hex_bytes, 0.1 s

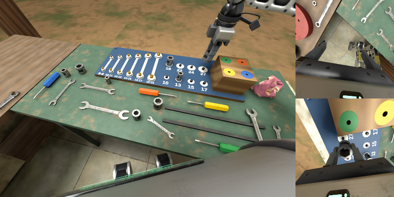R 270 288 436, -1 100 0, -21 0 -98, 40. L -457 172 125, 0 100 0, 98 0 21, 110. Base. Head -12 55. Camera 388, 0 82 57, 100 0 0

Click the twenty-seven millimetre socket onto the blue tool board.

81D7EF8887EF801810FFF800800800800800800000800800800800800
